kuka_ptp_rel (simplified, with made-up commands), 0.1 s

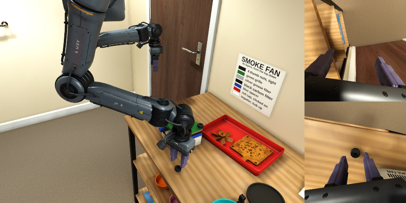R joints -26 -5 12 104 -4 -77 -48, 257 -297 856, 0 0 -100, -64 77 0, 36. L joints -31 -8 14 129 5 -97 -21, 240 314 991, 0 0 -100, 0 100 0, 94. Torso joints 727. Base. Camera 89 -836 1482, 10 84 -54, 99 -12 0

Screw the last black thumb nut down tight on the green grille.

R: PTP_REL {A1 0.37, A2 0.23, A3 -0.13, A4 -1.63, A5 0.07, A6 1.23, A7 0.12}
